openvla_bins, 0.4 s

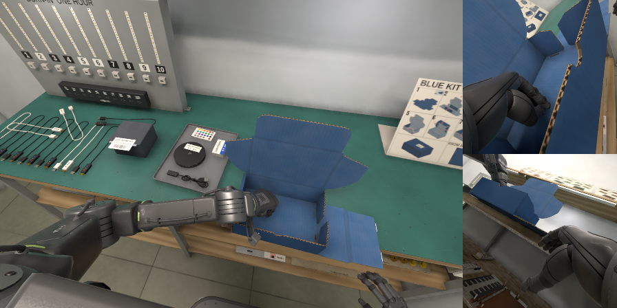R 349 363 554, -35 -17 92, -11 -97 -22, 67, tips 13 0 105, 18 79 106, 3 79 105, -11 80 102, -23 80 90. L 105 174 618, 12 57 81, -82 52 -24, 0, tips 11 -39 99, 20 -37 104, 3 -39 103, -10 -42 103, -23 -44 92. Base. Head 12 50. Camera 1399, 0 -64 -77

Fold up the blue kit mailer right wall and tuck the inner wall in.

130 122 133 128 128 128 211 128 128 128 128 128 128 128 128 128 128 128 128 128 128 128 128 128 128 128 128 128 0 128 128 128 128 128 128 128 128 128 128 128 128 128 128 128 128 128 128 128 128
